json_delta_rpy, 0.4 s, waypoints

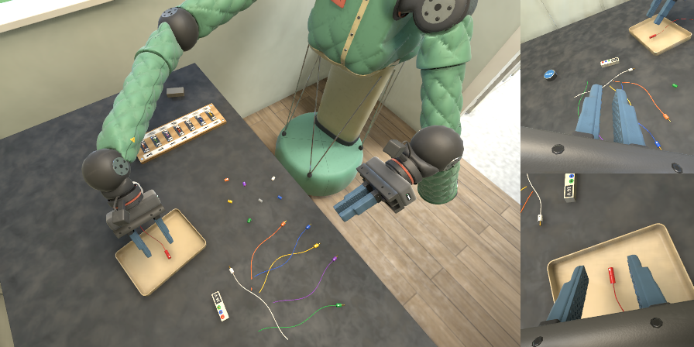R 1022 156 80, 9 63 -77, 99 -14 0, 45. L 712 417 225, 87 -23 -44, -44 -78 -45, 14. Camera 998 452 742, -37 -35 -86, -72 70 3

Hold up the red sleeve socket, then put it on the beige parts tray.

{"right": {"position": {"x": -2.4, "y": -16.2, "z": 37.4}, "rotation": {"roll": 0.1, "pitch": 0.1, "yaw": 0.1}}, "left": {"position": {"x": -0.1, "y": 0.2, "z": -0.1}}}
